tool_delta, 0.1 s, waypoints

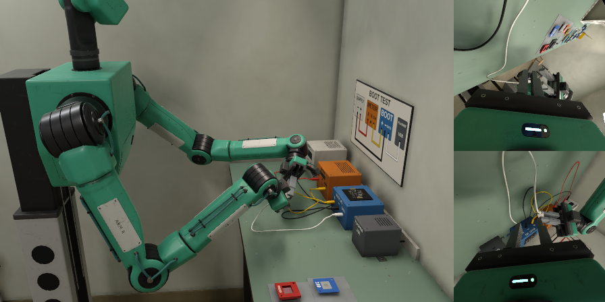R 166 573 1112, 42 62 66, -34 -57 75, 33. L 196 591 1188, -24 49 -84, 31 -78 -55, 7. Base. Camera 1530, -1 34 94, 100 2 0

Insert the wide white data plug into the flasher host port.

R501501500500499499500 L503519519498496509493 B500500500
